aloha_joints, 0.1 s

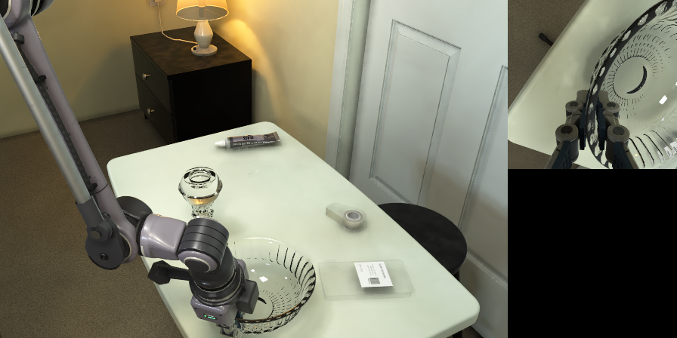R joints 41 54 165 20 88 5, 382 -230 722, 25 23 -94, 69 64 34, 7. Camera 165 -710 1344, 39 74 -55, 89 -46 0
[0.722, 0.944, 2.874, 0.343, 1.531, 0.089, 0.07]

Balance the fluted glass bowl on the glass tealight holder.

[0.735, 0.886, 2.845, 0.371, 1.531, 0.084, 0.00]
